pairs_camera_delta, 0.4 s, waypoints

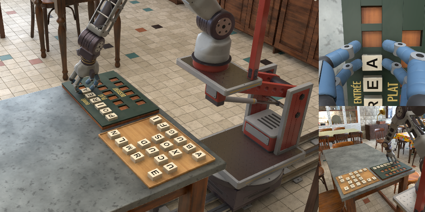R -311 -82 1833, -24 63 74, 83 -26 49, 34, tips 18 -25 147, 18 25 146, -18 25 147, -18 -25 147. Base. Camera 936, 4 -85 -52

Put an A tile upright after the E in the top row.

position x=+1 y=+1 z=+0 rotation rx=+0.3 ry=-0.5 rz=+0.9 grip=+5 thumb thumb_x=+0 thumb_y=-4 thumb_z=+0 index index_x=+0 index_y=+3 index_z=+0 middle middle_x=+0 middle_y=-1 middle_z=-1 ring ring_x=+0 ring_y=+1 ring_z=-1 | base forward=+0 left=+0 turn_left=+0.0
